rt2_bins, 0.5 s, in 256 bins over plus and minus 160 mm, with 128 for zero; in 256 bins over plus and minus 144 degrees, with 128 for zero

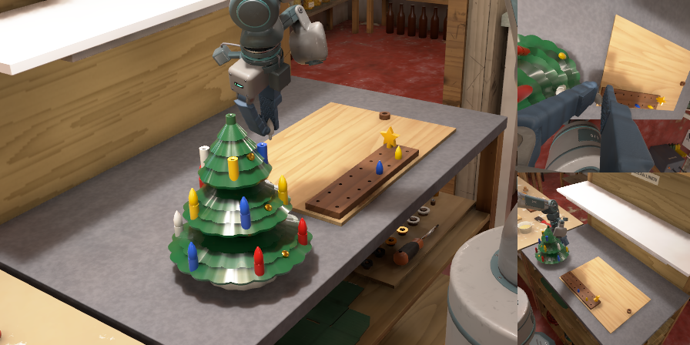R 475 185 205, 25 -22 -94, 17 -95 27, 12. Camera -447 890 690, 72 -53 -45, -61 -79 -6

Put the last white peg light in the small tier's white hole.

0 127 203 187 128 128 141 231
